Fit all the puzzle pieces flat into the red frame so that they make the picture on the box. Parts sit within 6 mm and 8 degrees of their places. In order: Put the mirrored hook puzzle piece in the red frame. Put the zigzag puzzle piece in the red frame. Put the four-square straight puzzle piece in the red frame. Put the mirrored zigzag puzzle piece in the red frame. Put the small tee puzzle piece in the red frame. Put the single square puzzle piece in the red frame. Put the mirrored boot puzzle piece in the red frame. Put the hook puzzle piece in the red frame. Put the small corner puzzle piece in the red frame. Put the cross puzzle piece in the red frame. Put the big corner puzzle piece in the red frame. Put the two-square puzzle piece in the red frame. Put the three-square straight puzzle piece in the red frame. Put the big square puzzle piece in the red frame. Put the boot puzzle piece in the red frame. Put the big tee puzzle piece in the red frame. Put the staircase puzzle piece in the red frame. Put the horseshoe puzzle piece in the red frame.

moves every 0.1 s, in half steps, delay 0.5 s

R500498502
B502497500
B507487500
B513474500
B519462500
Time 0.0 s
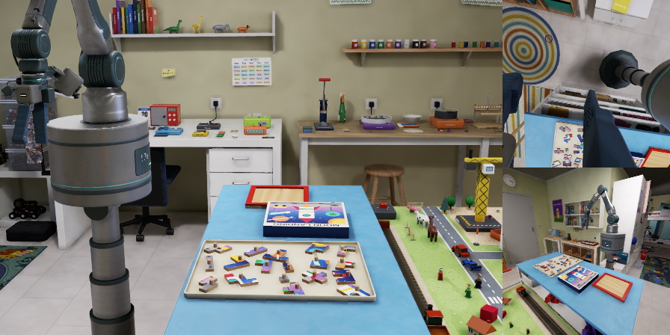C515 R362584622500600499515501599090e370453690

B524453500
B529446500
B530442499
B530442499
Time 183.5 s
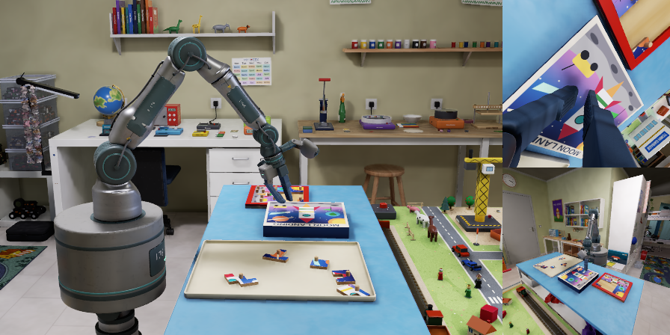C515 R533659733531594514581467549016e450530706

R521498372498464502500
R519498371498464502500
R521500374497464503500
R521498372498464502500
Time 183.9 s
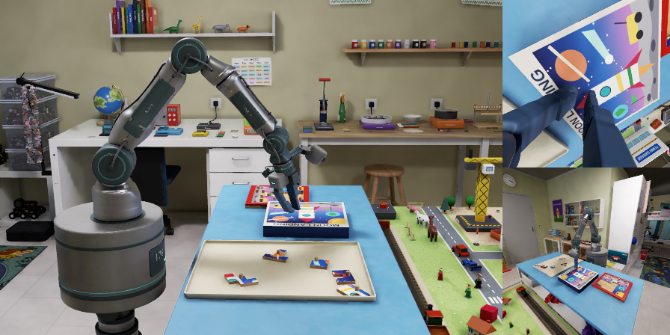C515 R539659704524595520564469570016e455531688

R521498374498464502500
R519500373498464502500
R519508383497464503500
R516518397497466503500
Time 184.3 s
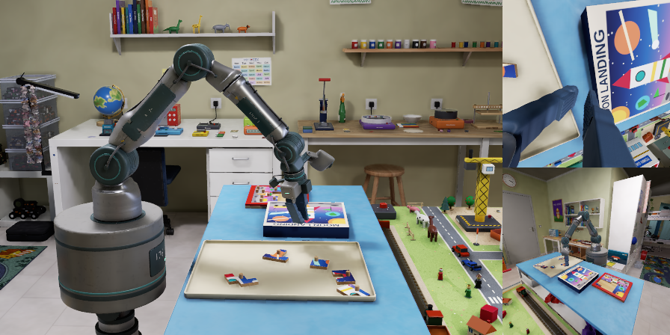C515 R543659678517595525545470584016e460536674

R513530421500468502500
R508536444500472502500
R502532470498478502500
R500522490498484502500
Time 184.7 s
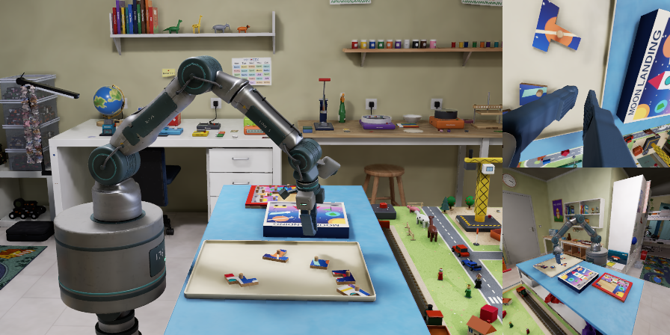C515 R547659655510596527525472593016e465543664

R498510500
hold
hold
R498496502500500500500
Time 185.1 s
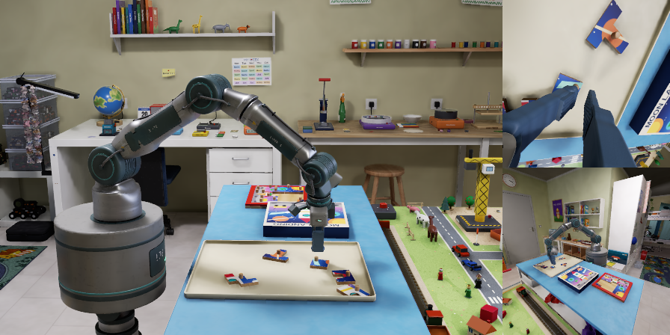C515 R550666640502596528503472596016e472557653

hold
hold
R500504502
R500512502
R500518502
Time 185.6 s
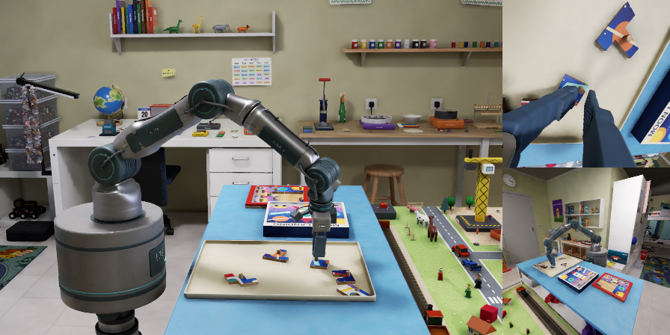C515 R550668639500596527500473596016e473558653

R498518502
R498514502
R498510500
R498506500
R498504502
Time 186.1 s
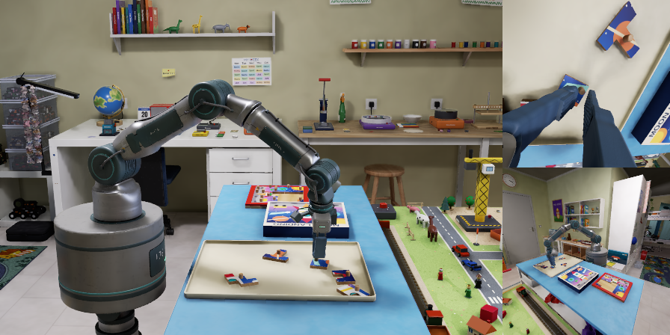C515 R550669639500596527500473596016e474559653

hold
hold
hold
hold
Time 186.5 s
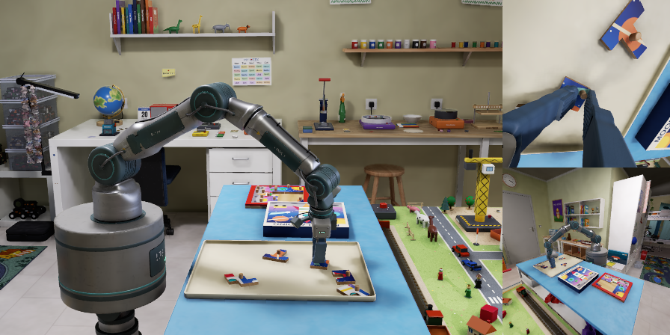C515 R550673639500596527500473596016e475561652

hold
R499498504
hold
hold
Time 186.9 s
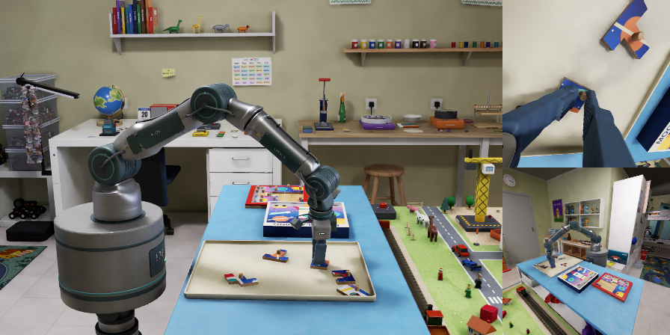C515 R550673639500596527500473596016e475561652

R497498503
hold
hold
R498498502500500502493
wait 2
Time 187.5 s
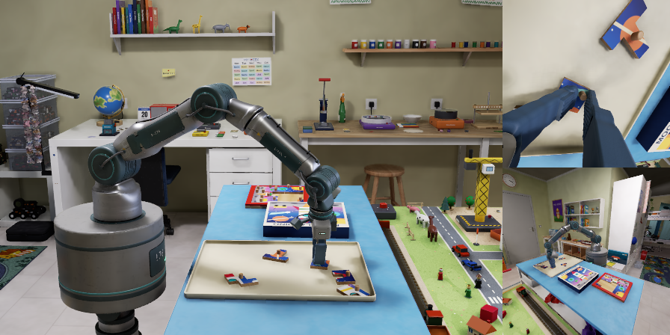C515 R550673639500596527500473596016e475561652

hold
hold
hold
R500494502
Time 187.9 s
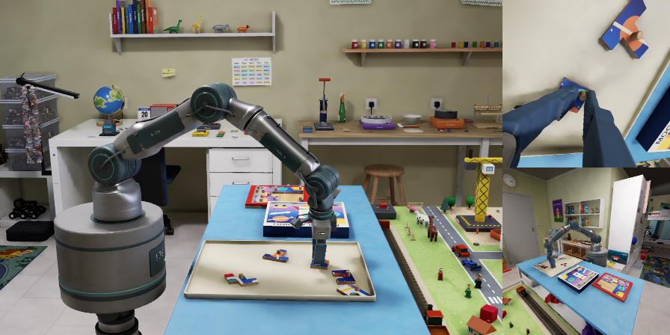C515 R550673640499596527500473596016e475562652

R500488502
R500474502
R497462503
R496452511
R494448527500498500500
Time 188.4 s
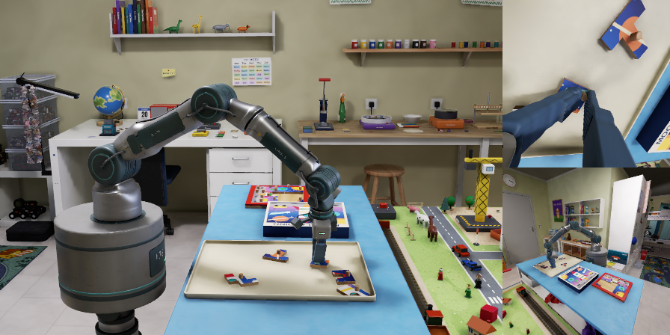C515 R550673640499596527500473596010e475562652

R492452556
R488458583500496500500
R483472609500496500500
R480484624500494500500
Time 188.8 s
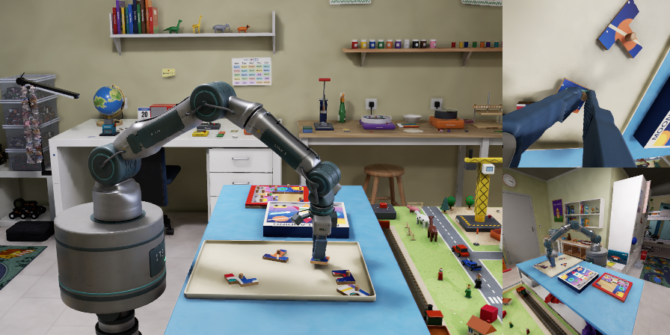C515 R550668640499596527500473596010e473558654

R478494634
R479496637502496500500
R480498635502496500500
R480498633502494500500
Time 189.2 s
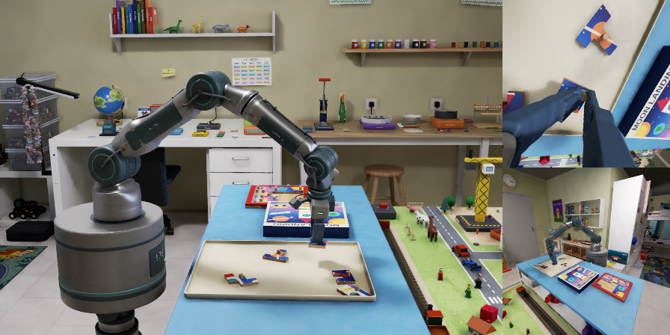C515 R548660652499596527498473596010e470549662

R478498632502494498500
R478496632502494498500
R478496634
R480496633502496500500
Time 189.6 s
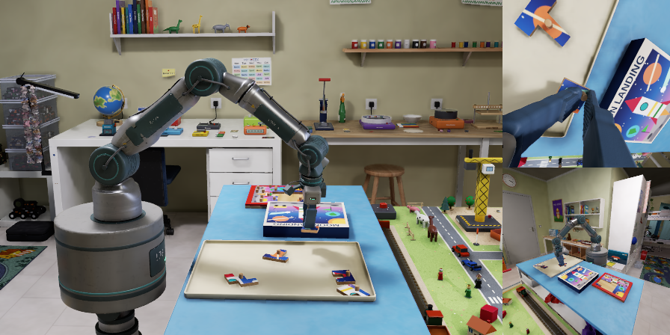C515 R544659679498596527496473596010e467543675

R480496633502496500500
R480498631502494500500
R480498633
R478498632502496498500
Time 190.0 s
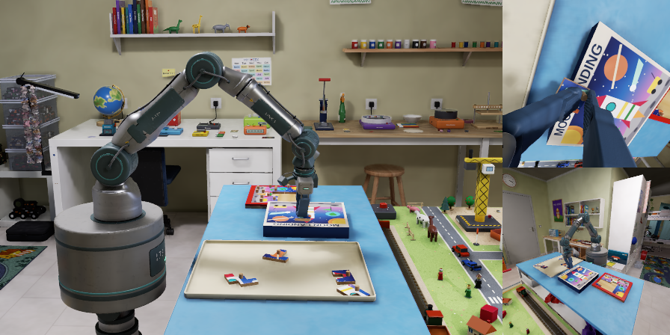C515 R540659706497596527492472596010e465540688

R478496632502496498500
R480496631502494498500
R480498631
R481500627504496501500
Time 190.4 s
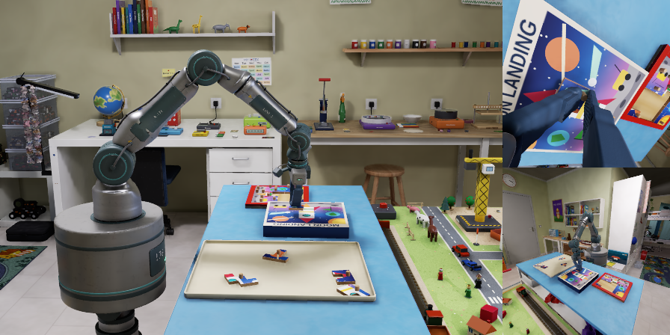C515 R536659733496596527489472595010e464541702

R482508613504496501500
R485516591502496498500
R489524563502496498500
R494526538
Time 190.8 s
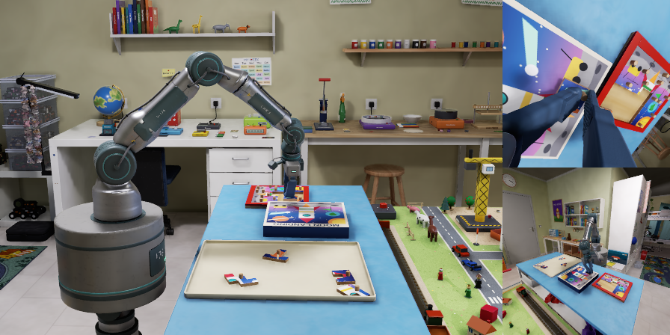C515 R532659760496596527486472595010e462543715

R497530516
R497526503
R497514497
R498504498
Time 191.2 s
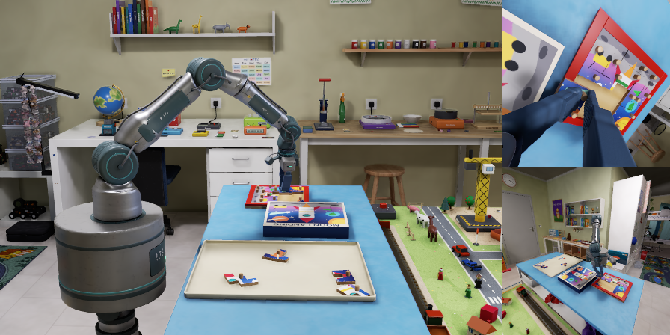C515 R529662782495596528483472594010e462549725

hold
hold
hold
R498496498
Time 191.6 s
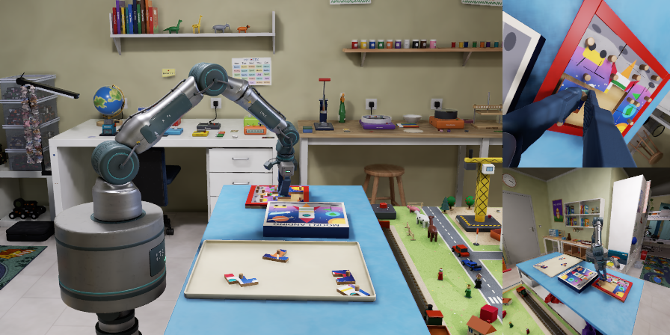C515 R528668785494596529483471594010e464552727

R499494496
R499494494
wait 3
R496502501508500502500
R494506501512502501500
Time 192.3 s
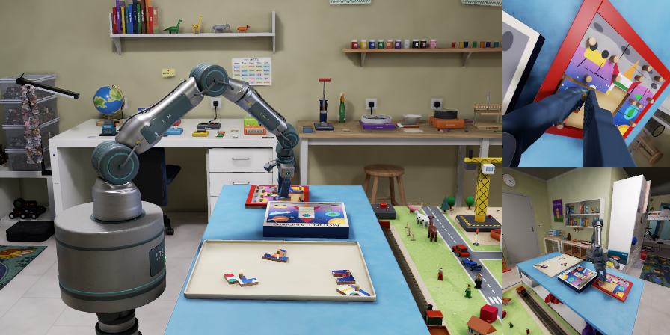C515 R528668785494596529483471594010e464552727

R497508497510502500500
R496506499
R496508499
R495508497
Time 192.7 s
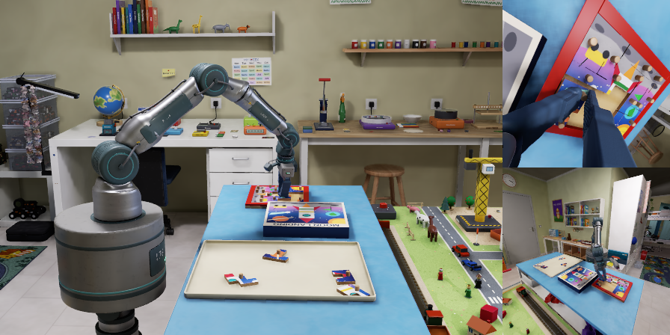C515 R528668785494596529483471594010e464552727

R497506497
R497502497
R498500500
hold
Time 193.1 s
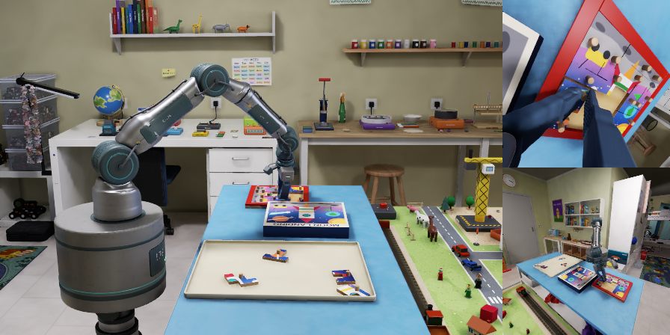C515 R528670785494594535483465592010e465553726

hold
R498498498500500500505
hold
hold
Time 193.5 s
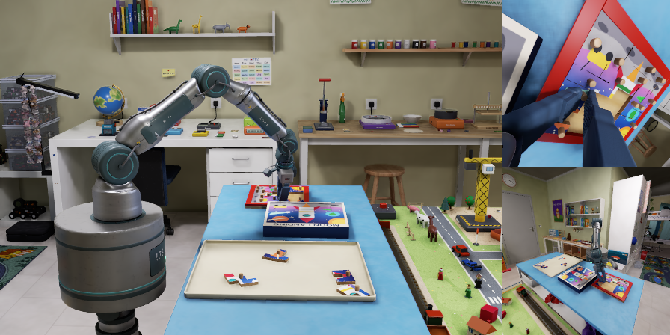C515 R528672785494594535483465592010e466553726

hold
hold
hold
R496496499
R496490499
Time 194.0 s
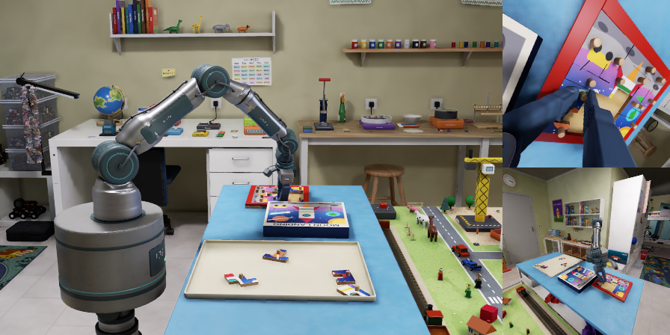C515 R528672785494594534483465592014e466553726

R498480500
R499468496
R501458486500506500500
R504452472500510500500
R512452445500516502500
R518458416498522502500
R524474388498528502500
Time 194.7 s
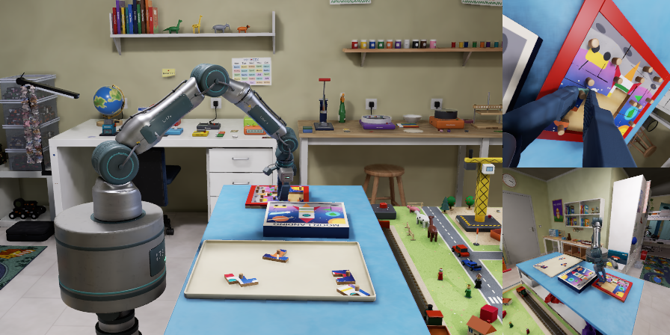C515 R528669785494594535483465592015e465551725

R527486373498530502500
R529496365498532502500
R529496363498532502500
R527498363498532502500
